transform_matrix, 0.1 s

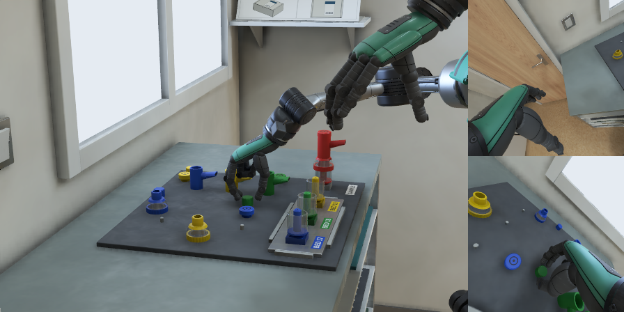R 538 -308 36, 0 -1 -100, 94 -34 0, 29, tips 15 25 125, 24 69 126, 7 69 125, -10 41 66, -21 39 59. L 422 265 336, -1 0 -100, -100 -3 1, 96, tips 15 12 123, 21 -106 124, 4 -106 125, -13 -107 122, -28 -104 102. Base. Camera 678 1174 553, -7 -96 -28, -100 8 -2
right matrix: 0.344 0.939 -0.004 0.538 0.939 -0.344 -0.011 -0.308 -0.012 0.000 -1.000 0.036; gripper: 0.029; thumb: 0.015 0.025 0.125; index: 0.024 0.069 0.126; middle: 0.007 0.069 0.125; ring: -0.010 0.041 0.066; little: -0.021 0.039 0.059
left matrix: 0.030 -0.999 -0.010 0.422 -1.000 -0.030 0.000 0.265 0.000 0.010 -1.000 0.336; gripper: 0.096; thumb: 0.015 0.012 0.123; index: 0.021 -0.106 0.124; middle: 0.004 -0.106 0.125; ring: -0.013 -0.107 0.122; little: -0.028 -0.104 0.102
base: 0.000 0.000 0.000

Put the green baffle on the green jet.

right matrix: 0.345 0.939 -0.003 0.538 0.939 -0.345 -0.010 -0.309 -0.011 0.001 -1.000 0.031; gripper: 0.020; thumb: 0.015 0.030 0.125; index: 0.024 0.063 0.126; middle: 0.007 0.064 0.125; little: -0.022 0.039 0.059
